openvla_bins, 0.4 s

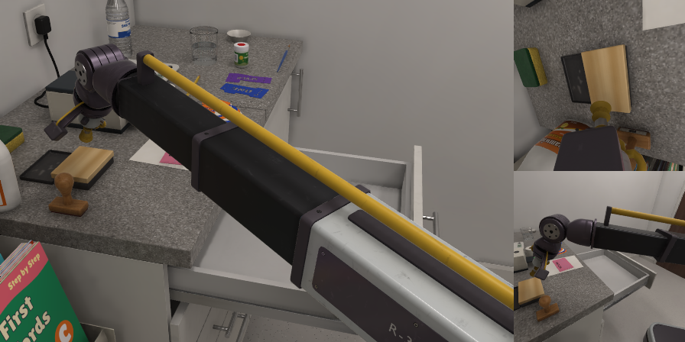R -315 -62 1048, -36 52 77, 89 45 11, 40. Camera 1459, 2 -85 -52

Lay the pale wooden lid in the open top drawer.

124 134 136 112 135 116 255
